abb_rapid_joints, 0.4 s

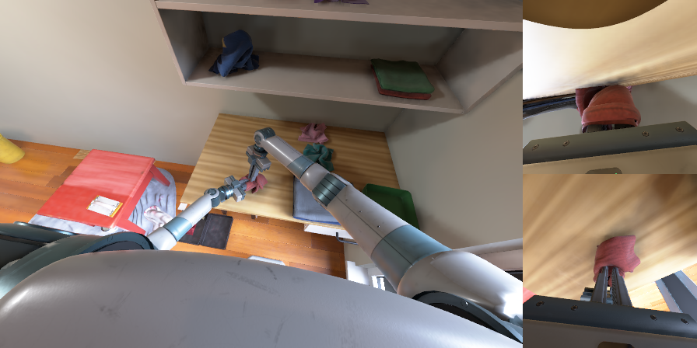R joints 46 -6 -60 56 53 -86 95, 561 141 875, -21 21 -96, -71 -71 0, 10. L joints 2 23 -29 79 116 -22 79, 582 117 831, 68 -68 -29, 71 71 1, 12. Torso joints 932. Base. Head 10 58. Camera 123 14 1642, 52 9 -85, 17 -98 0
T_ROB_R: MoveAbsJ [45.7,-6.5,-59.9,55.7,52.5,-85.8,94.9], vmax, fine, tool0;
T_ROB_R: g_MoveTo 9.9;
T_ROB_L: MoveAbsJ [2.2,23.3,-28.8,78.8,115.7,-21.7,79.3], vmax, fine, tool0;
T_ROB_L: g_MoveTo 12.4;
Set_torso [931.6];
Set_base [0.0,0.0,0.0];
Set_head [10.0,58.0];

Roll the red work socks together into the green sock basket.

T_ROB_R: MoveAbsJ [45.6,-6.4,-60.0,55.5,52.3,-85.6,94.8], vmax, fine, tool0;
T_ROB_R: g_MoveTo 10.0;
T_ROB_L: MoveAbsJ [1.8,23.7,-28.5,79.4,115.9,-21.8,79.4], vmax, fine, tool0;
T_ROB_L: g_MoveTo 12.3;
Set_base [0.1,0.0,0.0];
